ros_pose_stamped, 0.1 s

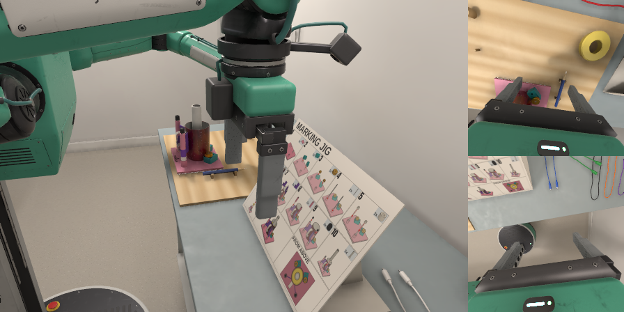R 425 -549 384, 0 0 -100, 0 -100 0, 110. L 636 160 133, -1 0 -100, -1 -100 0, 97. Base. Camera 312 -871 579, 26 86 -44, 96 -28 2
right_pose: {position: {x: 0.4251, y: -0.5494, z: 0.3840}, orientation: {x: -1.000, y: 0.000, z: 0.001, w: 0.001}}
right_gripper: {position: 0.1100}
left_pose: {position: {x: 0.6363, y: 0.1602, z: 0.1329}, orientation: {x: -1.000, y: 0.004, z: 0.004, w: 0.001}}
left_gripper: {position: 0.0970}
base: {forward: 0.0000, left: 0.0000, turn_left: 0.000}

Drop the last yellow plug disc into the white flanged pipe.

right_pose: {position: {x: 0.4248, y: -0.5491, z: 0.3840}, orientation: {x: -1.000, y: 0.000, z: 0.000, w: 0.000}}
left_pose: {position: {x: 0.6561, y: 0.1420, z: 0.1207}, orientation: {x: -1.000, y: 0.003, z: -0.001, w: 0.000}}
base: {forward: 0.0000, left: 0.0001, turn_left: 0.000}
